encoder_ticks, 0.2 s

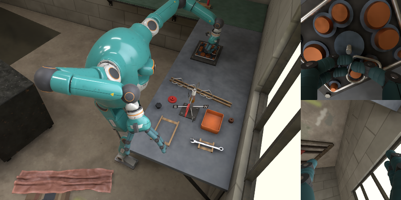R joints 64 136 -40 127 99 -68 10, 367 -496 273, 41 -33 -85, 89 34 30, 126, tips 0 -75 146, 12 74 147, -12 74 147. L joints 69 100 -73 86 -75 69 58, 417 566 26, 0 0 -100, 56 83 0, 0, tips 0 9 129, 12 -5 131, -12 -12 130. Torso joints 452. Base. Camera 548 -902 1075, -25 61 -75, 92 40 2
2776,3599,1591,3490,3175,1279,2163,126,0,-75,146,12,74,147,-12,74,147,2830,3188,1214,3029,1192,2834,2703,0,0,9,129,12,-5,131,-12,-12,130,452,0,0,2048

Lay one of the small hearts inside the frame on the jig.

2775,3597,1592,3489,3175,1278,2163,126,0,-75,146,12,74,147,-12,74,147,2826,3184,1213,3027,1190,2828,2704,0,0,4,127,12,0,128,-12,-11,130,452,0,0,2048
